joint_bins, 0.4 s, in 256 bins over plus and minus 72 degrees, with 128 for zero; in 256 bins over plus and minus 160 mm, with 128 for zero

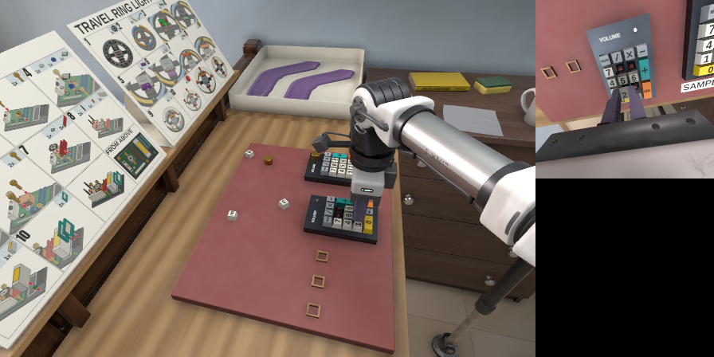R joints -77 109 78 132 67 86 -57, 575 43 939, -1 0 -100, 3 -100 0, 15. Torso joints 567. Camera 606 467 1387, 25 -70 -67, -96 -29 -6

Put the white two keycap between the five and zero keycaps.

129 128 129 128 129 128 128 0 128
